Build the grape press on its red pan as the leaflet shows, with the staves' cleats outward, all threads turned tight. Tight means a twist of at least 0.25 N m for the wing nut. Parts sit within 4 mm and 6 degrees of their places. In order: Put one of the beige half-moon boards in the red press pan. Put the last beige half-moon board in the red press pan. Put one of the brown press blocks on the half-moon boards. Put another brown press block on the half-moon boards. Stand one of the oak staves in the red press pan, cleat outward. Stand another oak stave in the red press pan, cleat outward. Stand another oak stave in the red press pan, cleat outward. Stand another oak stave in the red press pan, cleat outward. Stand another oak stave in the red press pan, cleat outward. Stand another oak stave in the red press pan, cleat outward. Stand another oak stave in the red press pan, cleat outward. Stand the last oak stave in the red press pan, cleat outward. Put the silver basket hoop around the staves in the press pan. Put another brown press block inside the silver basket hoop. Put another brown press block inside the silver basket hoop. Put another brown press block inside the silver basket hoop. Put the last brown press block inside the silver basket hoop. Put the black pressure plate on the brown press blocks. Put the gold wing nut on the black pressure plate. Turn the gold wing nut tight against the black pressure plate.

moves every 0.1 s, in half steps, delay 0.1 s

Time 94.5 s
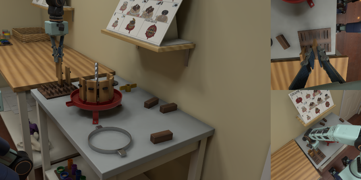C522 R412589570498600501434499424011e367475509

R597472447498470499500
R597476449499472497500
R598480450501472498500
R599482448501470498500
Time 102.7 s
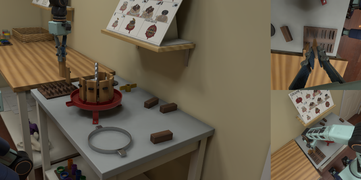C522 R412590576500600501455501411011e367477513

R538474443498438499500
R540478444498436499500
R538480443498436499500
R538482443500436500500
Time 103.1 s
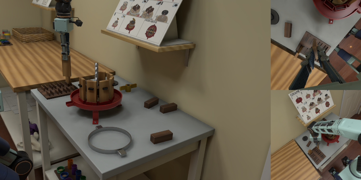C522 R420585563500600501502501400011e368474505

R538484443499438502500
R538486443498438499500
R538488443498436499500
R538488443498436499500
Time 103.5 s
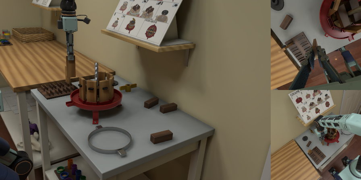C522 R429581551500600501548501412011e368473499

R540492444498436499500
R539496442498436499500
R539500442500436500500
R538506443500436500500
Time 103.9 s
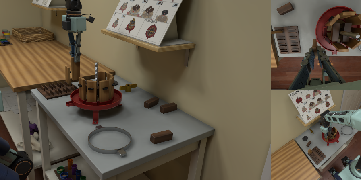C522 R438580538500600501584501445011e370473497

R537514447498440499500
R531526458498452499500
R522534471498466499500
R511536483499480497500
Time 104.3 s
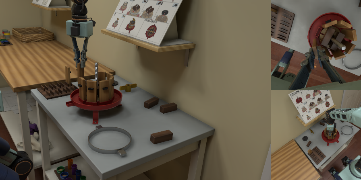C522 R444585529500600501597501477011e373474497

R504532493
R501518498
R500508500500500500500
hold
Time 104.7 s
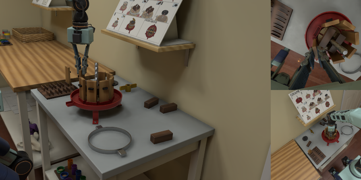C522 R445590528501600501598499482011e376475498

hold
R500504500502500501500
R500508500
R500510500
R498510499
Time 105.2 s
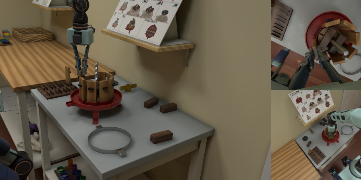C522 R445592528500600501598500482011e376475499

R498518499
R500524500
R500522500
R500512500
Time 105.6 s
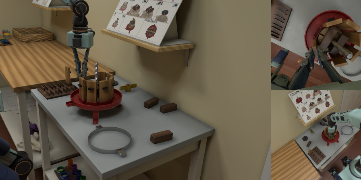C522 R445596528500600501598500482011e378476500

hold
R500504500
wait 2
R500504500502500501515
hold
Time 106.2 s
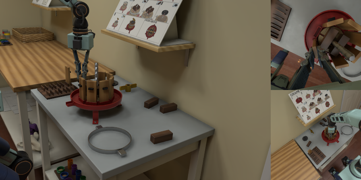C522 R445596528500600501598500482011e379476500

hold
hold
R500488500
R500470500
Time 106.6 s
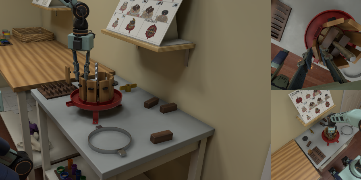C522 R445597528500600502598501482026e378476500

R499454502498502499500
R496450507498506499500
R491452518500518500500
R483458532502534501500
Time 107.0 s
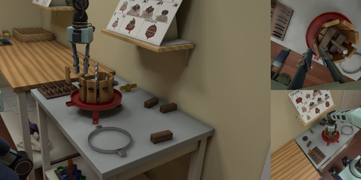C522 R445587529501600501598500478026e373474497

R478468547499546502500
R474478559499556502500
R470486566499562502500
R469490563500562500500
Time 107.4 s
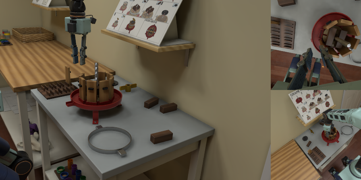C522 R439580540500600501583501444026e371474498

R468494562502564501500
R469498563502564501500
R469500563500564500500
R469504565500564500500
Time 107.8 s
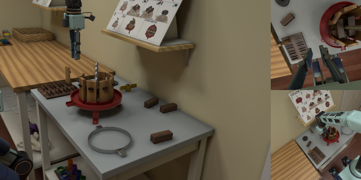C522 R432579554500600501547501412026e370474502

R469504563502564501500
R469506563502564501500e495508536
R469508565502564501500
R469512565502562501500
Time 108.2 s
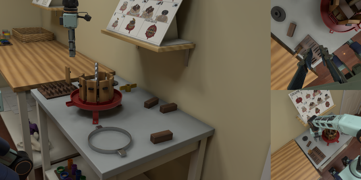C522 R425580568500600501500501400026e369476510

R470514561500562500500
R469516563500564500500
R469520563502564501500
R470526561502564501500
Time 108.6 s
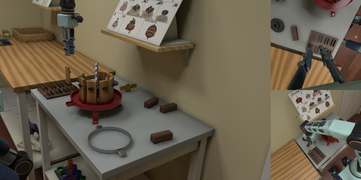C522 R418583582500600500454500411026e369479519

R473534556500556500500
R478542547501546498500
R482544534503534499500
R491542518502518501500
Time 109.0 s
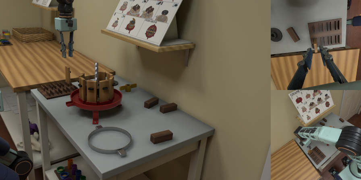C522 R413592593500600500423500436026e367484529

R497532505
R500514500
hold
hold
